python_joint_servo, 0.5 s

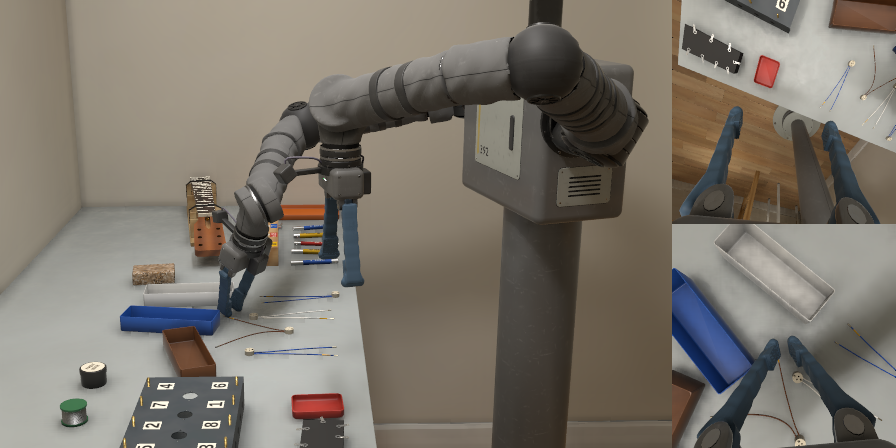R joints 78 23 -99 86 99 -113 159, 582 -171 821, 16 -39 -91, -82 -57 9, 13. L joints 121 43 -122 113 -98 87 -147, 476 207 1015, 0 0 -100, -4 -100 0, 124. Camera 898 1521 1475, -29 -92 -27, -95 30 0
right.servo_j([1.360, 0.397, -1.736, 1.502, 1.721, -1.973, 2.771])
right.gripper.move(0.013)
left.servo_j([2.113, 0.755, -2.124, 1.968, -1.711, 1.526, -2.569])
left.gripper.move(0.124)

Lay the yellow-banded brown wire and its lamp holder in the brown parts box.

right.servo_j([1.358, 0.397, -1.738, 1.501, 1.718, -1.970, 2.768])
left.servo_j([2.113, 0.755, -2.124, 1.967, -1.711, 1.527, -2.570])
